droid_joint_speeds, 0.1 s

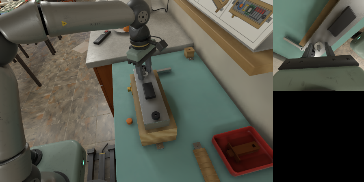R joints -70 27 -50 85 20 77 65, 467 304 129, 0 -1 -100, -71 -70 0, 43. Torso joints 408. Camera 423 -174 524, 0 70 -71, 98 -13 -13

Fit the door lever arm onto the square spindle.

[0.03, -0.06, 0.00, -0.21, -0.06, 0.23, 0.05, 0.61, 0.000]
